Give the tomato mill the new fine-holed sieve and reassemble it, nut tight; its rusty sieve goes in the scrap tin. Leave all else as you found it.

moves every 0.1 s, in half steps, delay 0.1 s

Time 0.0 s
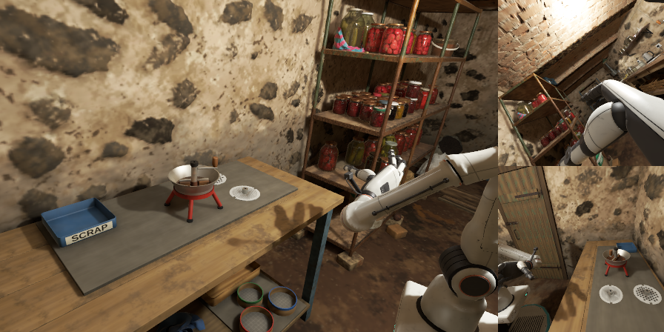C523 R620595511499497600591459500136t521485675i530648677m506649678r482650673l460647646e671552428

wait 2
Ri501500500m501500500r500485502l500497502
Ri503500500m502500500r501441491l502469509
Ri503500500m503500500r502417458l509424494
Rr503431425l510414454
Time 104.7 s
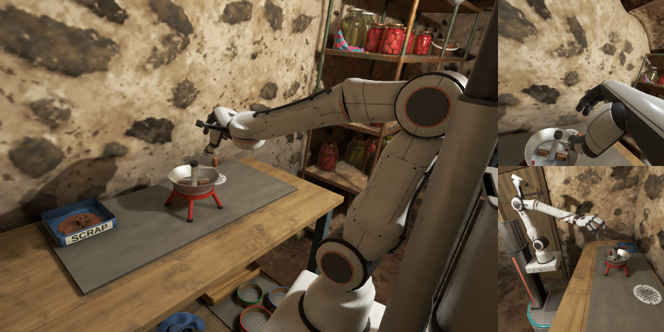C523 R474582496459577549498445584061t521525676i534607678m509608678r486557594l469555585e580516376

hold
hold
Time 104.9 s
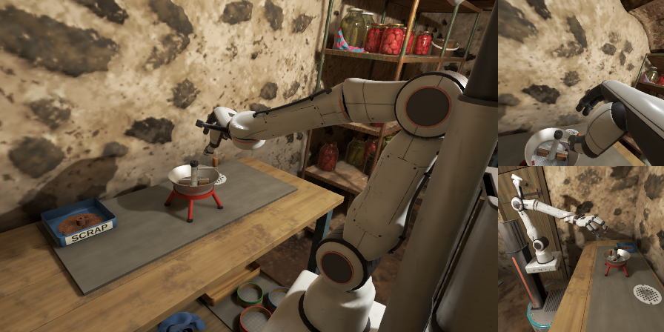C523 R474582496459577549498445584061t521525676i534607678m509608678r486557594l469555585e580516376

done
